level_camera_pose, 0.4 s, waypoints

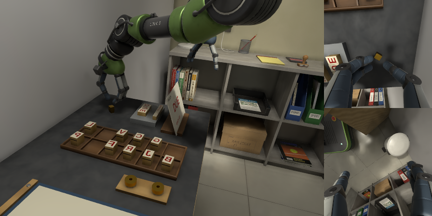R 203 239 987, 0 100 0, -69 0 72, 126, tips 0 -75 146, 12 74 147, -12 74 147. L -146 310 692, 0 100 0, -90 0 43, 22, tips 0 20 145, 12 -19 146, -12 -19 147. Base. Camera 363, 3 44 90, 100 -8 0
R551560497500600500431500572126t500500500i500500500m500500500 L463577423500600500410500543022t500500500i500500500m500500500 B500500500

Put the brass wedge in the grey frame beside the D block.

L464584423500600500410500544023
